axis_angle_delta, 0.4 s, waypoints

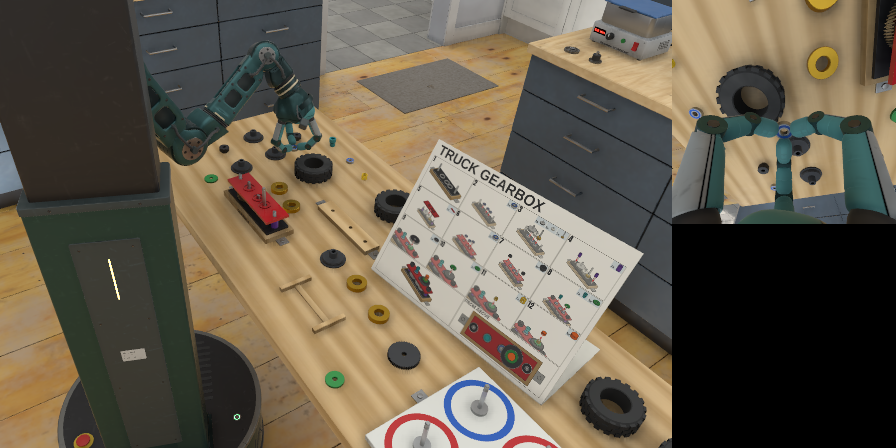R 241 -395 71, 1 -1 -100, 42 91 -1, 16, tips 0 -16 136, 15 8 136, -14 8 136. Base. Camera -987 -190 836, 75 -20 -63, -21 -98 5

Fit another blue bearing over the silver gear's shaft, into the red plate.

position: -0.5 0.3 -0.1; rotation: 0.44 0.13 -0.89 1.4; gripper: 0.1; thumb: 0.0 1.2 -0.8; index: -1.6 -1.0 -1.3; middle: 1.6 -1.0 -1.3
base: 0.0 0.0 0.0
